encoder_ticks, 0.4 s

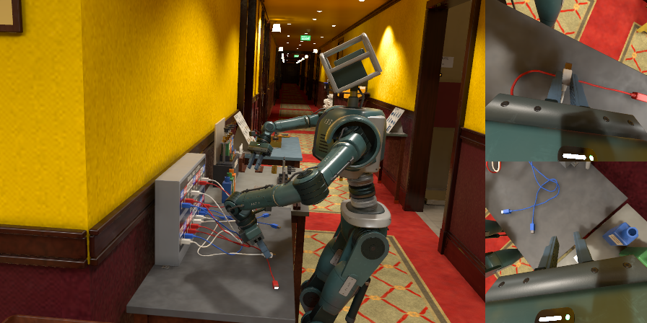R joints 98 89 -108 110 112 -55 -49, 417 -347 192, 29 49 -82, 87 -50 0, 29. L joints 56 59 -83 96 95 -91 -133, 316 299 36, -52 -12 -84, -22 98 0, 15. Torso joints 442. Base. Camera 283 1740 645, 9 -98 -20, -99 -10 4
3163,3061,817,3301,3328,1425,1489,29,2688,2723,1100,3139,3129,1012,539,15,442,0,0,2048

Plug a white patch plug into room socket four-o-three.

3163,3062,817,3301,3327,1425,1489,29,2721,2812,1170,3177,3242,989,676,0,442,0,0,2048
